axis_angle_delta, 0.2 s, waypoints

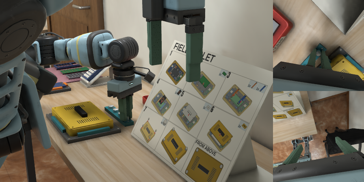R 364 -404 1102, -1 -1 -100, 0 -100 1, 110. L 532 190 786, 0 0 -100, -89 -46 0, 16. Base. Camera 21 -1011 1283, 40 87 -31, 90 -43 -3

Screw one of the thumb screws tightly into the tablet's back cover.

left position: 0.0 0.0 0.6; gripper: 0.9
